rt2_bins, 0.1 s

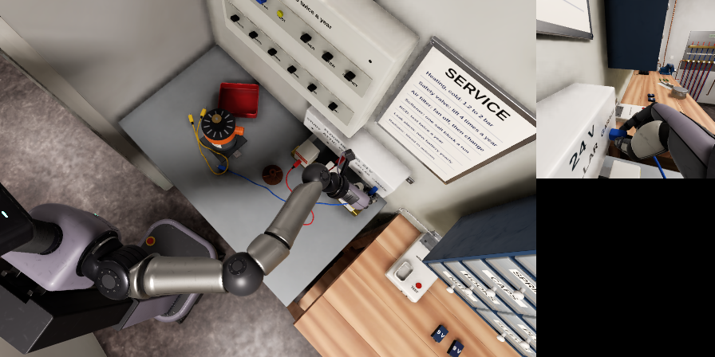R 579 -567 216, 66 -30 -69, -42 -91 0, 0, tips 10 33 103, 13 54 106, 6 38 52, -8 36 47. Base. Camera 232 -443 1154, 23 14 -96, 53 -85 1

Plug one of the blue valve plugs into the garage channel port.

0 128 127 128 128 128 128 252 128 127 128 128 129 128 128 128 128 128 128 128 128 128 128
